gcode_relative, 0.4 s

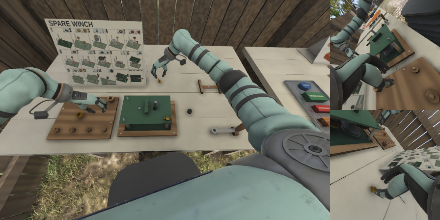R 594 -140 55, 0 1 -100, 9 100 1, 27, tips 13 20 105, 20 59 106, 5 59 105. L 425 173 85, 0 0 -100, -1 100 0, 26, tips 13 -20 105, 20 -59 106, 5 -59 106. Base. Camera 130 -20 500, 47 -17 -87, -28 -96 4

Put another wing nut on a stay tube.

T1 G91 G1 X3.2 Y-1.8 Z-17.7 A-0.1 B0.1 C0.6 S26.7
